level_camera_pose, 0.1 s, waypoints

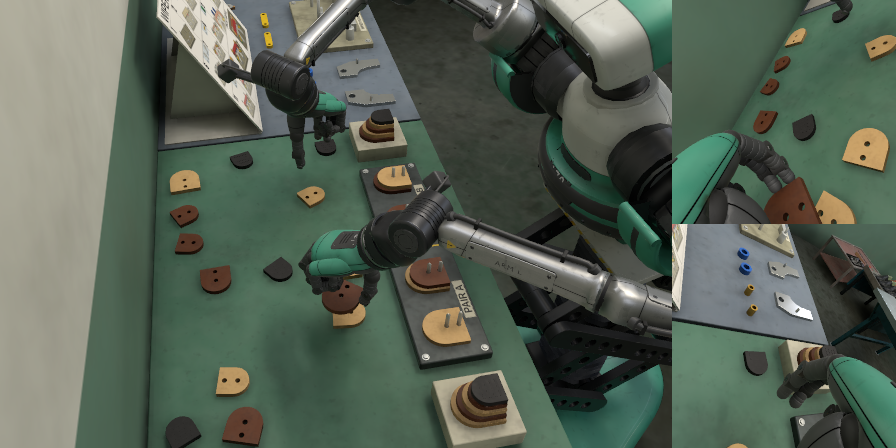R -51 664 842, 0 100 -4, 43 3 90, 67, tips 15 6 124, 24 88 125, 6 88 126, -10 41 65, -22 40 59. L -1 689 557, -2 100 1, 88 2 -48, 50, tips 15 -12 124, 24 -77 126, 7 -77 125, -10 -41 60, -21 -41 54. Camera 1624, -1 71 70, 100 1 0
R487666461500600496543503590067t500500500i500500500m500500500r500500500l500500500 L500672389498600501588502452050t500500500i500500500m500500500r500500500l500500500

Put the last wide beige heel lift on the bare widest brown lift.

R462667461502600494473506596067r500499501l500499501 L519669386499600502559502419035t500495500m500503499l501501501
